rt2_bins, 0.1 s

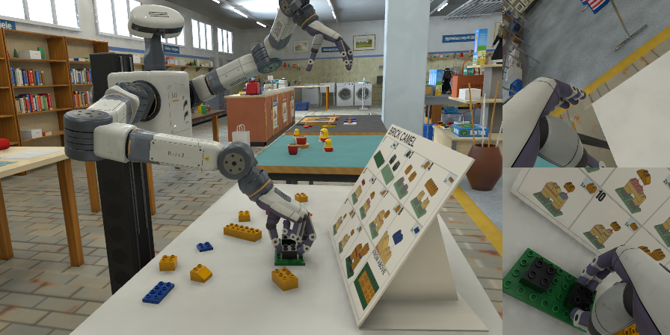R 582 -487 28, 0 -1 -100, 99 15 0, 28, tips 14 24 124, 24 67 125, 6 67 125, -11 43 56, -22 42 51. L 629 -10 409, 0 0 -100, -100 0 0, 96, tips 15 12 123, 21 -106 124, 4 -106 125, -13 -107 122, -28 -104 102. Base. Camera 715 -1287 383, -25 94 -22, 97 25 -4

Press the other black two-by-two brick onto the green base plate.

0 128 129 130 128 128 128 161 128 127 128 128 130 128 128 130 128 128 128 128 128 128 128 128 128 128 128 128 128 0 128 128 128 128 128 128 128 128 128 128 128 128 128 128 128 128 128 128
